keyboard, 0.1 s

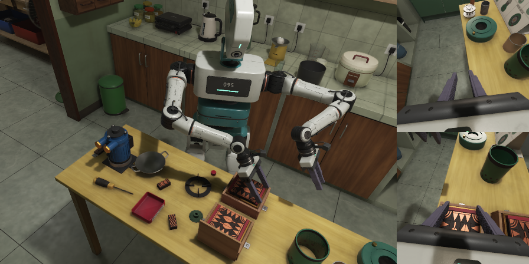R 348 959 744, 51 80 -30, -50 0 -86, 83. L 590 899 758, 50 82 -29, -51 0 -86, 36. Base. Camera 1056, 4 65 76, 100 -7 0

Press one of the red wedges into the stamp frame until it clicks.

R> r2
